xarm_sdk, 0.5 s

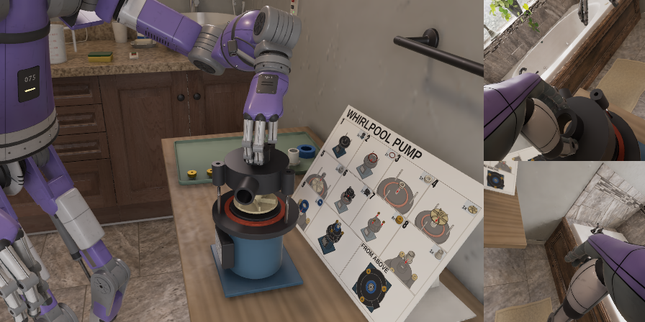R 392 -344 222, 0 0 -100, 100 0 0, 96, tips 15 -12 123, 21 106 124, 4 106 125, -13 107 122. L 541 58 265, 0 0 -100, -27 96 0, 39, tips 14 -19 124, 23 -73 125, 5 -73 125, -10 -43 55. Base. Camera 828 -572 596, -40 80 -45, 89 45 1
right.set_servo_cartesian([391.7, -344.4, 221.7, -180.0, 0.0, 90.0])
right.set_gripper_position(850)
right.move_thumb(15.0, -12.0, 123.1)
right.move_index(21.1, 105.6, 124.2)
right.move_middle(4.0, 106.3, 125.3)
right.move_ring(-12.5, 106.7, 121.6)
left.set_servo_cartesian([541.0, 58.4, 264.7, 179.9, 0.1, -164.1])
left.set_gripper_position(344)
left.move_thumb(14.3, -19.3, 124.2)
left.move_index(23.2, -73.5, 125.1)
left.move_middle(5.1, -73.0, 124.9)
left.move_ring(-10.2, -43.0, 55.3)
base.move(0.0, 0.0, 0.0)

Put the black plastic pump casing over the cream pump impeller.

right.set_servo_cartesian([391.4, -344.5, 221.7, -180.0, 0.0, 90.0])
left.set_servo_cartesian([539.4, 60.4, 244.0, 179.9, 0.1, -163.1])
left.set_gripper_position(212)
left.move_thumb(18.0, -54.6, 112.6)
left.move_index(21.6, -55.6, 120.8)
left.move_middle(6.1, -57.0, 119.9)
left.move_ring(-10.2, -43.0, 55.2)
base.move(0.0, 0.1, 0.0)
